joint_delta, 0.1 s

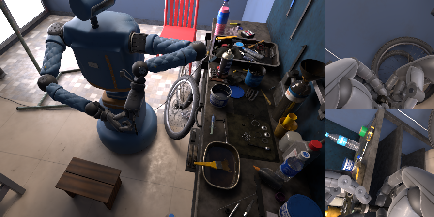R joints 83 -5 -92 71 -83 8 -93, 504 310 85, -42 90 4, 81 40 -44, 0, tips 16 37 107, 24 52 109, 6 45 63, -14 43 56. L joints 141 73 -119 130 74 -68 57, 504 304 128, -1 -1 -100, -100 6 1, 8, tips 17 -35 123, 25 -62 125, 6 -56 122, -14 -42 56. Torso joints 214. Camera 1057 563 876, -63 -13 -76, -20 98 0

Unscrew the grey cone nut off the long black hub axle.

R501499499499500501501500t507515494i499481482m500500500r500500500 L485424512519446363785492t503490497i499509497m500500500r500500500
